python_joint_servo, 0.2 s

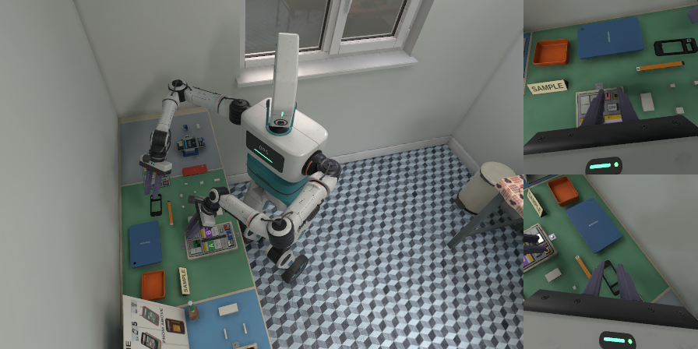R joints 94 73 -96 116 -103 61 28, 515 -306 938, 47 15 -87, 30 -95 0, 30. L joints 89 11 -103 101 -125 64 72, 496 -76 875, 47 -26 -85, -49 -87 0, 30. Torso joints 346. Base. Camera 824 588 2122, -48 -42 -77, -70 71 5
right.servo_j([1.637, 1.277, -1.670, 2.018, -1.806, 1.066, 0.497])
right.gripper.move(0.030)
left.servo_j([1.550, 0.199, -1.792, 1.768, -2.183, 1.125, 1.254])
left.gripper.move(0.030)
torso.move(0.346)
base.move(0.000, 0.000, 0.000)

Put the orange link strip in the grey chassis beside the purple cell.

right.servo_j([1.583, 1.276, -1.687, 1.993, -1.696, 0.969, 0.179])
right.gripper.move(0.026)
left.servo_j([1.584, 0.306, -1.802, 1.853, -2.168, 1.140, 1.293])
left.gripper.move(0.059)
